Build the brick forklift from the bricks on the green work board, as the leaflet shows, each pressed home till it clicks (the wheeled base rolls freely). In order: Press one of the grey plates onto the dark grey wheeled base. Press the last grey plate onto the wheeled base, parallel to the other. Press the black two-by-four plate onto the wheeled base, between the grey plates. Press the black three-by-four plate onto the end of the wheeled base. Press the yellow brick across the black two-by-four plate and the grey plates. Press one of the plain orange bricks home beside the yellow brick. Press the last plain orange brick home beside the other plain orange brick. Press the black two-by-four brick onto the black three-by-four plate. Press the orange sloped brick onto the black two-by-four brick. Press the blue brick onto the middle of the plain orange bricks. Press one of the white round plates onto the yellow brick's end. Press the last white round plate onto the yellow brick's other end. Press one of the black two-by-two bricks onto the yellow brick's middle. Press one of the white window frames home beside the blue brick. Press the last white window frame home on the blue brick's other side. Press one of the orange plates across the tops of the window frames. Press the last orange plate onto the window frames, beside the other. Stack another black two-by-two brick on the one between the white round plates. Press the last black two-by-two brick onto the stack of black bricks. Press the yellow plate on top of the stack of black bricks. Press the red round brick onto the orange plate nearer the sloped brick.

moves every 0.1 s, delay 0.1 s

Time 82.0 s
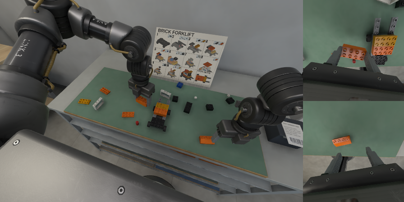C551 R575622299500600500600500495070e627526285 L495619344500600501586500450062e442526352 E519552

L540502462499485500500e549495496
L530505472499487499500e540491493
L520507481500489499500e530492493
L509506490500493500500e515500497
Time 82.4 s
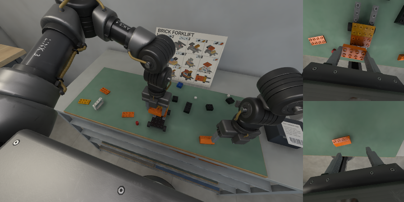C551 R574622299500600500600500495070e627526286 L509620331500600500594500466062e458524350 E519552

hold
hold
hold
hold
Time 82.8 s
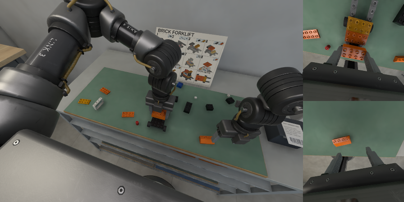C551 R575622299500600500600500495070e627526285 L510621329500600500596500470062e460525350 E519552

L501502501
L501505502
L500512501
L499518501
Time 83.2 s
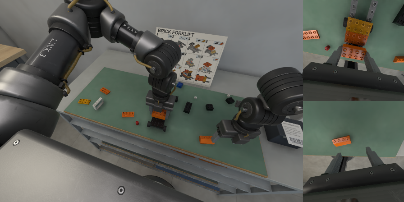C551 R575622299500600500600500495070e627526285 L511622329500600500596500470062e460526350 E519552

L500515501
hold
L501503500
L500504500
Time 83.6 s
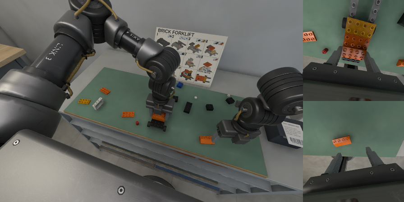C551 R575622299500600500600500495070e627526285 L511627330500600500596500470062e461530351 E519552

hold
hold
hold
hold
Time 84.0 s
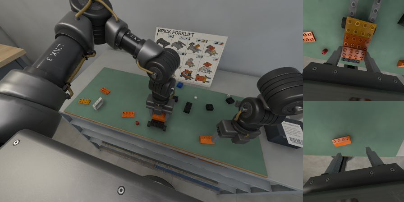C551 R575622299500600500600500495070e627526285 L511627330500600500596500470062e461530351 E519552

hold
L499504500
L499508500
L499511499
L499513499
L499511500
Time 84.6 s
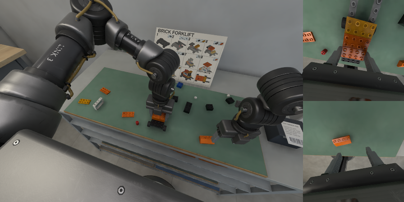C551 R575622299500600500600500495070e627526286 L511628330500600500596500470062e461531352 E519552

L500511500499500501500
hold
hold
hold
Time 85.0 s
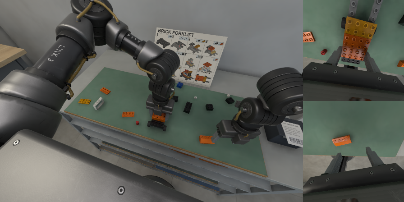C551 R575622299500600500600500495070e628526286 L511628330500600500596500470062e461531352 E519552

L499506500
L500501500500500500500
L500500500
L500500500500500500510
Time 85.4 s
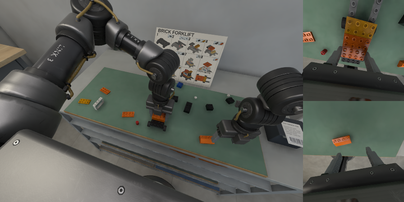C551 R574622299500600500600500495070e627526285 L511628330500600500596500470062e461531351 E519552

L499500499500500500508
hold
hold
hold
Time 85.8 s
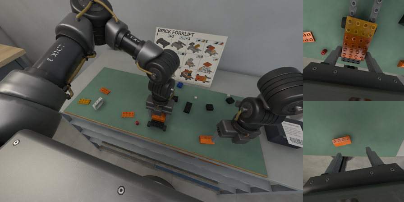C551 R575622299500600500600500495070e627526285 L510628330500600500595500470070e461531351 E519552

hold
L500491500
L501482500
L504476502500496500500
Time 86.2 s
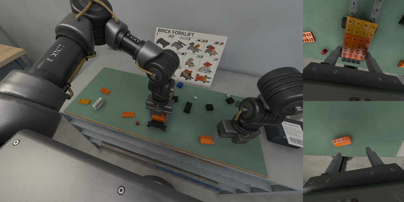C551 R575622299500600500600500495070e627526285 L510626330500600500596500470070e460529351 E519552

L508478504500491500500
L514484507500485500500
L519491510500481500507e512494496
L522498511500479500500e516499496
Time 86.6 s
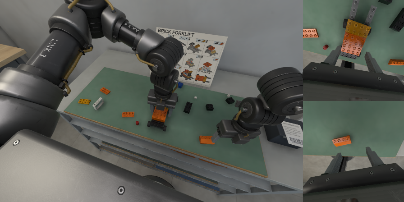C551 R575622299500600500600500495070e627526285 L514619332500600500599500484070e462525349 E519552

L522501511500479500500
L522502511500479500500
L522502511500479500500
L522503512500479500500
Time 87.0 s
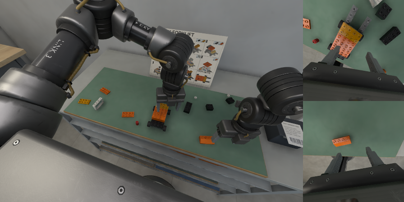C551 R575622299500600500600500495070e627526285 L524619337500600500599500515077e469526348 E519552

L522503511500479500500
L522503511500479500500
L522503511501479500500
L522503511501479500500e519502493
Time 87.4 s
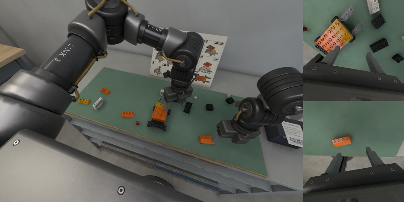C551 R575622299500600500600500495070e627526285 L531620340500600499592500539077e476529346 E519552

L522503511500479500500e522497490
L522503511500479499500e520499491
L522503511500479499500
L521505511501479500500
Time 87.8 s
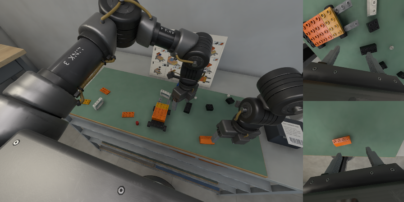C551 R575622299500600500600500495070e627526286 L540622345500600500577500563077e483530343 E519552

L521506512501479500500
L521508511500480500500
L520509510500480500500
L516512508500482500500
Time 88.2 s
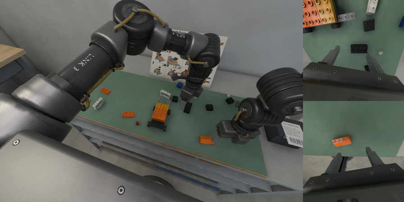C551 R575622299500600500600500495070e627526285 L549625350500600499554501584077e492535339 E519552

L512513506501485500500
L507509504
L503504501501497499500
L500500500
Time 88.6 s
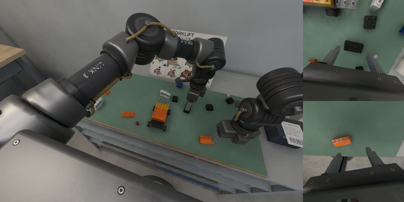C551 R574622299500600500600500495070e627526285 L552628351500600500542500591077e496539337 E519552

hold
L499499500500500500500
L500505500
L500514500
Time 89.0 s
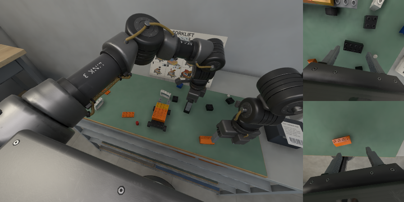C551 R575622299500600500600500495070e627526285 L552628351500600500542500591077e495540338 E519552

L500523499
L499525499
L499520499
L499511500
